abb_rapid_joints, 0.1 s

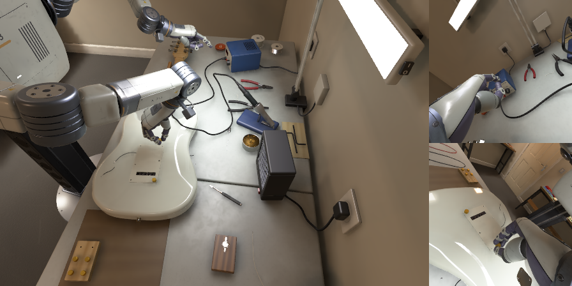R joints 89 -2 -108 66 115 -106 -151, 475 4 108, -1 0 -100, -79 -61 1, 2, tips 15 38 124, 24 53 126, 6 56 125, -10 43 56, -22 42 51. L joints 46 98 -78 135 4 -64 106, 429 465 137, 32 20 -93, -79 -48 -37, 0, tips 33 -78 94, 29 -110 121, 5 -40 64, -10 -37 59, -22 -37 54. Torso joints 643. Base. Camera 791 -405 716, -19 58 -79, 95 31 0
T_ROB_R: MoveAbsJ [89.3,-2.0,-108.2,65.6,114.8,-106.0,-151.4], vmax, fine, tool0;
T_ROB_R: g_MoveTo 1.9;
T_ROB_R: Set_thumb [14.7,37.7,124.2];
T_ROB_R: Set_index [24.1,53.0,125.8];
T_ROB_R: Set_middle [5.8,56.3,124.9];
T_ROB_R: Set_ring [-10.4,42.9,56.1];
T_ROB_R: Set_little [-21.9,41.7,51.2];
T_ROB_L: MoveAbsJ [46.0,98.0,-77.9,134.8,4.1,-63.6,105.7], vmax, fine, tool0;
T_ROB_L: g_MoveTo 0.0;
T_ROB_L: Set_thumb [33.0,-78.1,94.5];
T_ROB_L: Set_index [29.2,-110.4,121.0];
T_ROB_L: Set_middle [5.3,-40.4,64.0];
T_ROB_L: Set_ring [-10.0,-37.3,59.0];
T_ROB_L: Set_little [-21.9,-37.2,54.0];
Set_torso [642.9];
Set_base [0.0,0.0,0.0];

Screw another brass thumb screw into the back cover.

T_ROB_R: MoveAbsJ [87.3,-2.0,-106.6,65.3,112.0,-106.3,-151.1], vmax, fine, tool0;
T_ROB_R: g_MoveTo 0.0;
T_ROB_R: Set_thumb [15.9,47.7,121.0];
T_ROB_R: Set_index [22.6,47.6,123.9];
T_ROB_R: Set_middle [5.7,50.7,122.1];
T_ROB_R: Set_ring [-10.1,42.3,56.3];
T_ROB_R: Set_little [-21.4,41.1,51.5];
T_ROB_L: MoveAbsJ [46.1,98.3,-77.8,134.9,4.3,-63.4,105.6], vmax, fine, tool0;
T_ROB_L: Set_thumb [33.2,-78.3,94.8];
T_ROB_L: Set_index [29.1,-110.7,120.7];
T_ROB_L: Set_middle [5.3,-40.4,63.9];
T_ROB_L: Set_ring [-10.1,-37.4,58.8];
T_ROB_L: Set_little [-21.7,-37.0,54.4];
Set_torso [641.4];
Set_base [0.0,-0.1,0.0];
